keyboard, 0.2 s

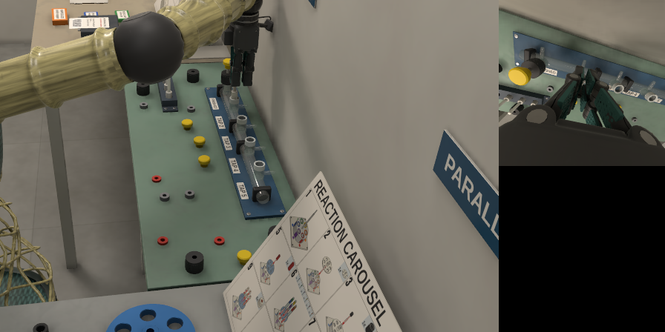R 29 748 1430, 0 100 -1, 21 -1 -98, 6. Camera 881, 4 58 82, 100 -7 0

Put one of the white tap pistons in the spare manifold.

> f11 x6
